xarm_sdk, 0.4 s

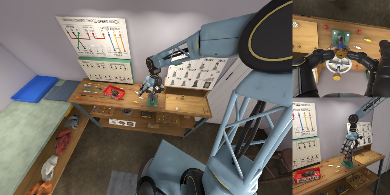R 464 459 187, 0 -1 -100, -49 87 0, 30, tips 0 -29 158, 30 105 172, 0 24 160, -30 102 173. Camera 14 242 806, 50 31 -81, 53 -85 0
arm.set_servo_cartesian([463.9, 459.0, 187.4, -179.8, -0.2, -150.7])
arm.set_gripper_position(165)
arm.move_thumb(0.0, -28.7, 157.8)
arm.move_index(30.3, 104.7, 171.6)
arm.move_middle(0.0, 24.1, 160.1)
arm.move_ring(-30.3, 101.9, 172.9)

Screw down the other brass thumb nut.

arm.set_servo_cartesian([462.9, 458.5, 187.2, -180.1, -0.1, -107.8])
arm.set_gripper_position(168)
arm.move_thumb(0.0, -28.4, 157.8)
arm.move_index(30.3, 123.0, 158.3)
arm.move_middle(0.0, 25.8, 160.1)
arm.move_ring(-30.3, 120.9, 160.1)
